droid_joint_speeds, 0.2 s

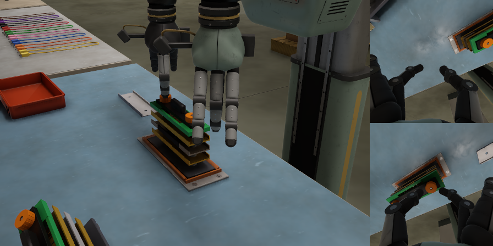R joints 124 6 -120 114 -53 21 -47, 427 8 156, 0 1 -100, -45 -89 -1, 32, tips 0 -26 145, 23 102 130, 0 24 146, -23 102 130. L joints 135 47 -133 117 -70 22 -153, 475 285 207, 1 0 -100, -59 -81 -1, 33, tips 0 27 145, 23 -103 129, 0 -25 147, -23 -100 132. Torso joints 730. Base. Camera 813 776 488, -44 -78 -45, -87 50 -1

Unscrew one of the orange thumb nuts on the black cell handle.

[-0.23, 0.08, 0.27, -0.04, -0.37, -0.11, 2.12, 0.74, 0.000, 0.000, 0.000, 0.000, 0.005, -0.006, 0.000, 0.000, 0.000, 0.000, 0.005, -0.006, 0.00, 0.00, 0.00, 0.00, 0.00, 0.00, 0.00, 0.73, 0.000, 0.000, 0.000, 0.000, 0.000, 0.000, 0.000, 0.000, 0.000, 0.000, 0.000, 0.000, 0.000, 0.000, 0.000, 0.00]
